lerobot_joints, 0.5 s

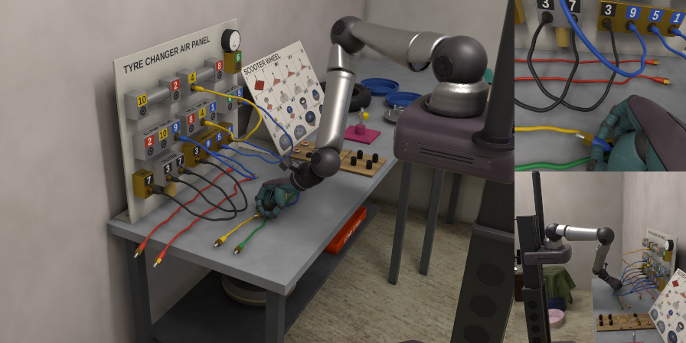R joints 25 91 32 111 3 -59 -5, 484 117 803, 20 43 -88, 91 -42 0, 2, tips 19 32 107, 19 54 110, 6 45 63, -10 42 56, -22 41 51. Torso joints 846. Base. Camera -173 1310 1616, 44 -78 -45, -87 -50 1
{"j1.pos": 25.2, "j2.pos": 91.4, "j3.pos": 32.3, "j4.pos": 110.7, "j5.pos": 3.0, "j6.pos": -59.0, "j7.pos": -4.8, "grip.pos": 2, "thumb_x.pos": 18.9, "thumb_y.pos": 32.4, "thumb_z.pos": 107.5, "index_x.pos": 18.9, "index_y.pos": 54.3, "index_z.pos": 109.5, "middle_x.pos": 6.4, "middle_y.pos": 44.7, "middle_z.pos": 62.9, "ring_x.pos": -10.2, "ring_y.pos": 41.9, "ring_z.pos": 56.5, "little_x.pos": -21.7, "little_y.pos": 41.3, "little_z.pos": 51.3, "t1.pos": 846.0, "forward.pos": 0.0, "left.pos": 0.0, "turn_left.pos": 0.0}

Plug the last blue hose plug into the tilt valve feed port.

{"j1.pos": 34.3, "j2.pos": 83.6, "j3.pos": 38.4, "j4.pos": 122.3, "j5.pos": 13.3, "j6.pos": -64.1, "j7.pos": 0.0, "grip.pos": 0, "thumb_x.pos": 19.0, "thumb_y.pos": 47.8, "thumb_z.pos": 98.1, "index_x.pos": 22.4, "index_y.pos": 36.1, "index_z.pos": 96.8, "middle_x.pos": 6.5, "middle_y.pos": 44.6, "middle_z.pos": 62.9, "ring_x.pos": -10.1, "ring_y.pos": 43.4, "ring_z.pos": 55.7, "little_x.pos": -21.0, "little_y.pos": 40.4, "little_z.pos": 51.9, "t1.pos": 845.5, "forward.pos": -0.1, "left.pos": 0.0, "turn_left.pos": 0.0}
